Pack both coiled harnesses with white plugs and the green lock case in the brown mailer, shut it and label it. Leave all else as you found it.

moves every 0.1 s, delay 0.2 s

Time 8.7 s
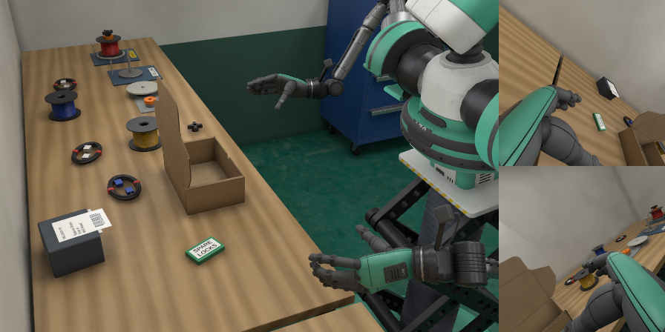C532 R511653590426524437433470568096t515488623i521606624m504606625r487607622l472604602e606584622 L538655424445521581581487558096t515512623i521394624m504394625r487393622l472396602e652681435

hold
Lm500502500
Li498500500m500519499r500511501l500502501
Li496500500m500544485r500542494l502524507
Li495500500m502555462r502563467l506554496
Lm502540457r503550448l507561468
Li498500500m502517469l505538455
Ll501510466
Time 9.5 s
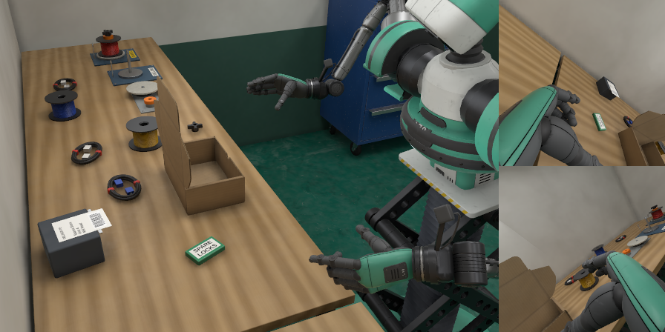C532 R511653590426524437433470568096t515488623i521606624m504606625r487607622l472604602e606584622 L538655424445521581581487558073t515512623i516395624m505453591r489457590l477451597e652681435

Lm500501494l500499484
Lm500500496r500500495
Rm500498500 Ll501500497
Ri498500500m500481499r500489501l500498501
Ri496500500m500456485r500458494l502476507 Ll500500499
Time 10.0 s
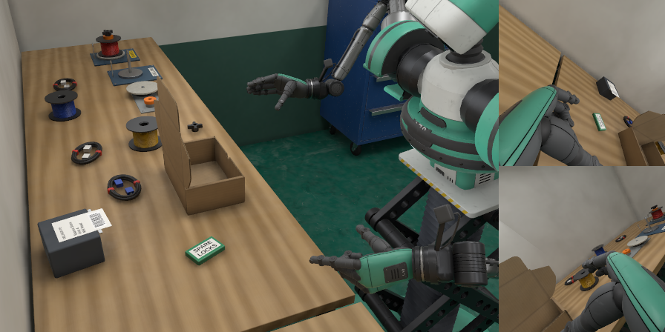C532 R511653590426524437433470568096t515488623i521606624m504606625r487607622l472604602e606584622 L538655424445521581581487558072t515512623i515395624m506456575r490460567l479461561e652681435

Ri495500500m502445462r502437467l506446496
Rm502460456r503450448l507439468
Ri498500500l505462455
Rl501489465
Rm500499494l500500486
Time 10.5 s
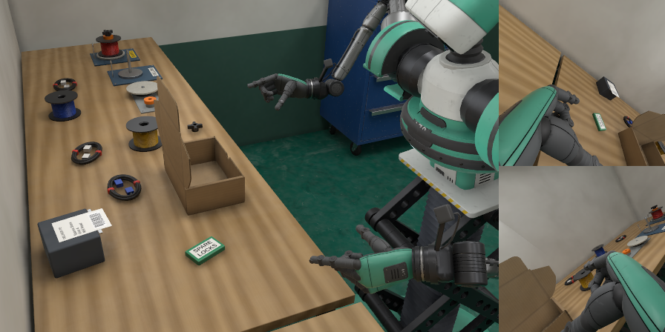C532 R511653590426524437433470568072t515488623i516604624m506545585r490540580l478541586e606584622 L538655424445521581581487558072t515512623i515394624m506456575r490460566l479461560e652681435

Rm500500495r500501495l501500495
R499500499l501501497
R497501495500498499500l500501497
R494502488499495498500l500501499
R489504480499491496500
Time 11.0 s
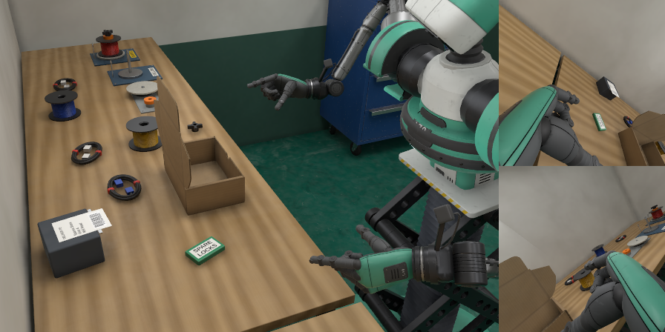C532 R511653590426524437433470568072t515488623i515605624m506544574r490540567l479538561e606584622 L538655424445521581581487558072t515512623i515395624m506456575r490460566l479461560e652681435

R485505471499488494500e491509504
R483505463500485493500e490512505
R482504457500483492500e487513506
R482503451502481491500e481513505
R483502447504480491500e480515505
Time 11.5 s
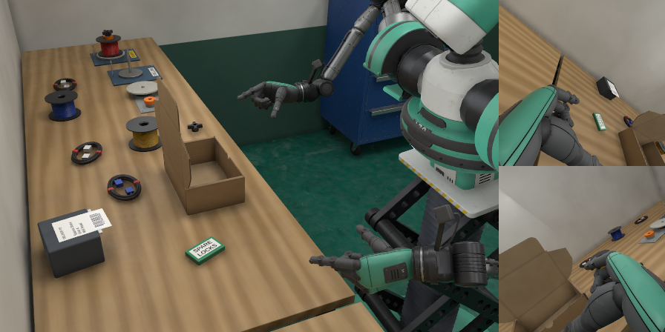C532 R504656575442529424418478553072t515488623i515606624m506544574r490541566l479539560e601588624 L538656424445521581581487558072t515512623i515394624m506456575r490460566l479461560e652681435

R485500445506479490500e478517504
R486497446507480490500e476517503
R488493448510481491500e474517502
R490490451512482492500e474518500
R490485457513484494500
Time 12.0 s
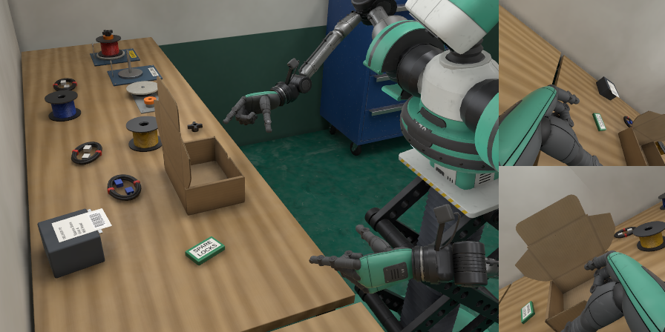C532 R497657546482546413402492516072t515488623i515606624m506544574r490541566l479539560e588598626 L538656424445521581581487558072t515512623i515394624m506456575r490460566l479461560e652681435

R490482464514488495500
R491476470515491496500
R491474477515495497500
R491471482514497499500
R491469487514500500500
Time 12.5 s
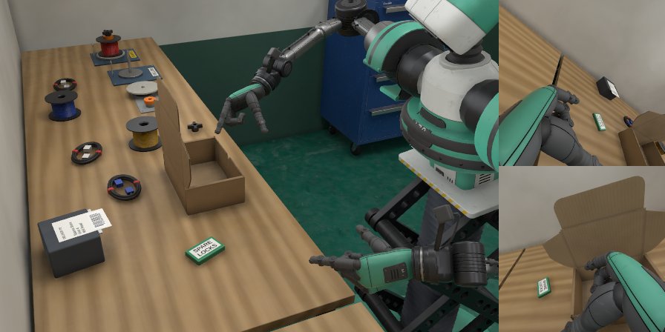C532 R492647528503567426400500495072t515488623i515606624m506544574r490541566l479539560e574606625 L538656424445521581581487558072t515512623i515394624m506456575r490460566l479461560e652681435

R492468492512502500500
R494469497510503500500
R496471500508504501500
R497473502507505501500
R498476503505505500500
